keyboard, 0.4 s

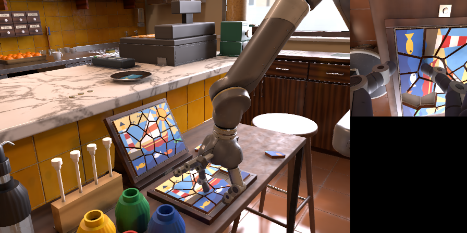R 101 473 721, -9 99 8, -72 -12 69, 46, tips 0 -36 176, 30 122 159, 0 34 178, -30 119 162. Base. Camera 517, -1 33 94, 100 3 0

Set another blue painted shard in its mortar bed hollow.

> d1 r11 w2 x1 ring 0 1 -1
